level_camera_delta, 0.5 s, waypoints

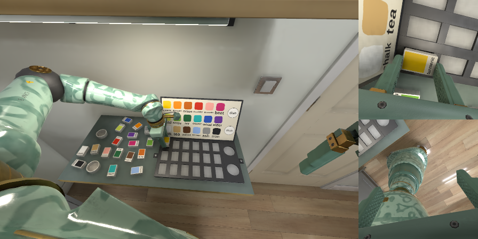R 274 221 78, 0 100 0, 91 0 -41, 110. L -68 524 371, 17 98 -2, -8 0 -100, 47. Base. Head 24 46. Camera 567, 0 72 69, 100 0 0

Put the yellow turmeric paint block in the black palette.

R500500500 L499514501500499500490 B500500500 E499500
